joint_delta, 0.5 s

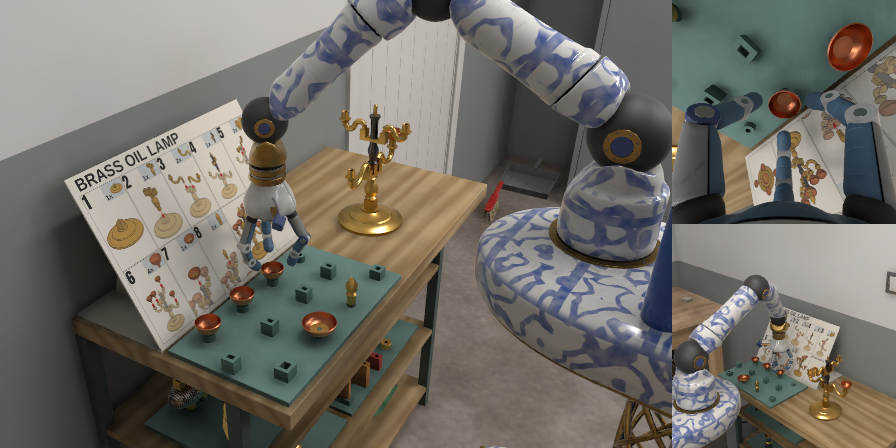R joints -6 55 23 86 -27 46 19, 553 193 71, -1 -1 -100, 93 36 -1, 54, tips 0 -35 147, 30 17 146, -30 17 146. Torso joints 541. Base. Camera -131 945 712, 51 -70 -49, -80 -59 1

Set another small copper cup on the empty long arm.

R500510497499497487498493t500503499i497499500m503499500 B500500500
